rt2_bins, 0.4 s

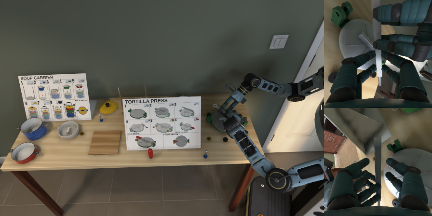R 529 -118 144, 50 51 -70, -3 -80 -60, 35, tips 19 -26 131, 19 26 131, -19 26 131, -19 -26 131. L 477 -89 117, -1 -78 -62, -48 -54 69, 7, tips 19 12 129, 19 -11 129, -19 -9 130, -19 15 129. Base. Camera 533 838 1080, 26 -65 -71, -94 -33 -4

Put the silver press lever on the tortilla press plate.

0 129 129 127 128 128 128 175 128 128 128 128 128 128 128 128 128 128 128 128 128 128 128 128 128 128 255 128 129 129 128 128 128 128 128 128 128 128 128 128 128 128
